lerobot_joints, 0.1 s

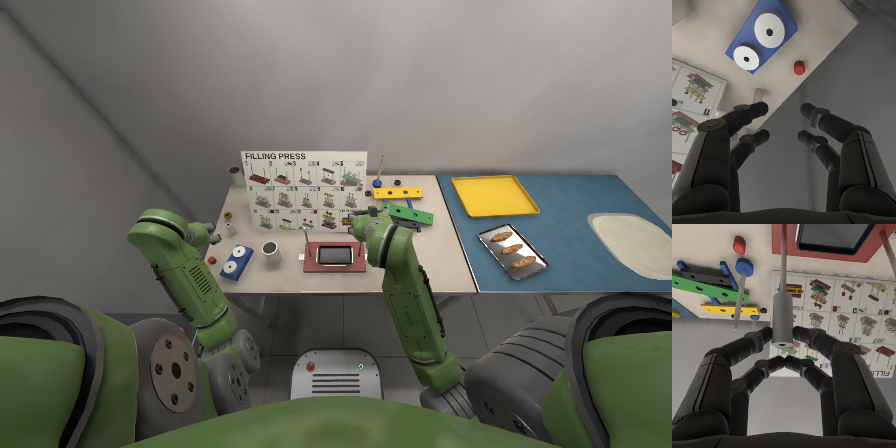R joints -26 -48 69 107 133 100 74, 472 -83 1071, 73 5 -68, -10 99 -3, 18, tips 18 -18 146, 18 16 146, -18 6 142, -18 -6 142. L joints 29 -4 16 127 125 140 37, 441 401 1005, 43 25 -87, -50 86 0, 35, tips 18 25 147, 18 -26 147, -18 -25 147, -18 25 147. Torso joints 754. Base. Camera 103 0 1589, 56 0 -83, -1 -100 0
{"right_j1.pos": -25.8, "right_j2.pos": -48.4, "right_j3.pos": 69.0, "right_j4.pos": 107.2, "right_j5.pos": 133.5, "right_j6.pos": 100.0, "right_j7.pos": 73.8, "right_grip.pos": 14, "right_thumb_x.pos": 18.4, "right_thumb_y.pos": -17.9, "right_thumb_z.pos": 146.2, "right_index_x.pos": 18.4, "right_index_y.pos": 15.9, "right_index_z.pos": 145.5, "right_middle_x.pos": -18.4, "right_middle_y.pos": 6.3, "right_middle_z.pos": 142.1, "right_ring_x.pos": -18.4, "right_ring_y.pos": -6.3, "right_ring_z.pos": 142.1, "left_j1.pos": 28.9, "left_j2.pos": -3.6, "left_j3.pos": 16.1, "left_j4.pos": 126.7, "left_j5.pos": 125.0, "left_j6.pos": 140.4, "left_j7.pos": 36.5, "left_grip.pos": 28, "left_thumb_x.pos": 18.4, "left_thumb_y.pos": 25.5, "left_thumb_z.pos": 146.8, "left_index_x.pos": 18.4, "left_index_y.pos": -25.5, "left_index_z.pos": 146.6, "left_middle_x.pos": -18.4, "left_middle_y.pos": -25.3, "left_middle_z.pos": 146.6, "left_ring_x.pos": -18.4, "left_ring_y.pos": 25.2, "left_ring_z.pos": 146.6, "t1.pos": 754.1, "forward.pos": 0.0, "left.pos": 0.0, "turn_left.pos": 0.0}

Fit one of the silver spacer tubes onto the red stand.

{"right_j1.pos": -25.9, "right_j2.pos": -47.7, "right_j3.pos": 63.0, "right_j4.pos": 107.5, "right_j5.pos": 135.9, "right_j6.pos": 93.8, "right_j7.pos": 77.9, "right_grip.pos": 2, "right_thumb_x.pos": 18.4, "right_thumb_y.pos": -8.1, "right_thumb_z.pos": 142.3, "right_index_x.pos": 18.4, "right_index_y.pos": 1.3, "right_index_z.pos": 140.1, "right_middle_x.pos": -18.4, "right_middle_y.pos": 1.6, "right_middle_z.pos": 140.1, "right_ring_x.pos": -18.4, "right_ring_y.pos": -1.6, "right_ring_z.pos": 140.1, "left_j1.pos": 28.9, "left_j2.pos": -3.6, "left_j3.pos": 16.1, "left_j4.pos": 126.7, "left_j5.pos": 125.0, "left_j6.pos": 140.4, "left_j7.pos": 36.5, "left_grip.pos": 28, "left_thumb_x.pos": 18.4, "left_thumb_y.pos": 25.5, "left_thumb_z.pos": 147.0, "left_index_x.pos": 18.4, "left_index_y.pos": -25.8, "left_index_z.pos": 146.9, "left_middle_x.pos": -18.4, "left_middle_y.pos": -25.3, "left_middle_z.pos": 146.9, "left_ring_x.pos": -18.4, "left_ring_y.pos": 25.7, "left_ring_z.pos": 146.8, "t1.pos": 754.0, "forward.pos": 0.0, "left.pos": 0.0, "turn_left.pos": 0.0}
